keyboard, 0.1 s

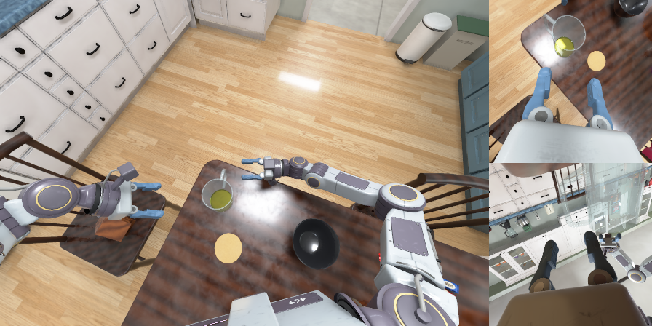R 4 588 215, -100 6 -1, 1 0 -100, 40. L -215 438 81, 57 81 13, 28 -5 -96, 55. Base. Head -12 68. Camera 1449, 0 93 38, 100 0 0

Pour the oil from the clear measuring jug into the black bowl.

R> a3 f4 x3 L> d2 e1
